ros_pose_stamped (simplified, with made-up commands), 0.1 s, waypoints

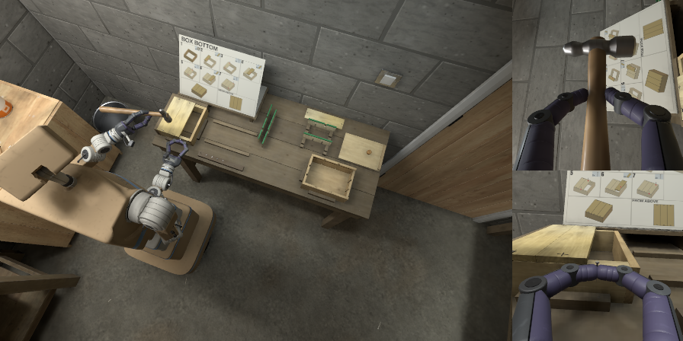R 417 -89 61, 100 4 0, 4 -100 0, 0, tips 0 -6 130, 0 5 130. L 408 7 270, 79 -60 13, 12 -6 -99, 15, tips 0 15 145, 0 -17 146. Base. Camera -14 -662 1385, 29 12 -95, 35 -94 -1
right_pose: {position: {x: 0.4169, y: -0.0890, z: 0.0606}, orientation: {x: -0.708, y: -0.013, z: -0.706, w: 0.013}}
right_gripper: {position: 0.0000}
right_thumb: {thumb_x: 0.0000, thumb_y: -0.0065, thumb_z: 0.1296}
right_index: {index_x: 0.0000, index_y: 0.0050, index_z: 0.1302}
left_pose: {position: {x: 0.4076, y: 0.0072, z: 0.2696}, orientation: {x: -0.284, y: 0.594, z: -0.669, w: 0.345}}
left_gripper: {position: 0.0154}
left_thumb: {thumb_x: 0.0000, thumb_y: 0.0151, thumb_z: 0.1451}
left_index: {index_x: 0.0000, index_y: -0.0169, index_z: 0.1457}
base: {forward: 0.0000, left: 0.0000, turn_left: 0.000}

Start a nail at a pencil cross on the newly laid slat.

right_pose: {position: {x: 0.4178, y: -0.0744, z: 0.0943}, orientation: {x: -0.701, y: -0.085, z: -0.703, w: 0.082}}
right_thumb: {thumb_x: 0.0000, thumb_y: -0.0030, thumb_z: 0.1278}
right_index: {index_x: 0.0000, index_y: -0.0008, index_z: 0.1273}
left_pose: {position: {x: 0.4082, y: 0.0061, z: 0.2706}, orientation: {x: -0.284, y: 0.593, z: -0.670, w: 0.345}}
left_gripper: {position: 0.0006}
left_thumb: {thumb_x: 0.0000, thumb_y: -0.0107, thumb_z: 0.1314}
left_index: {index_x: 0.0000, index_y: 0.0212, index_z: 0.1227}
base: {forward: -0.0002, left: -0.0005, turn_left: 0.000}
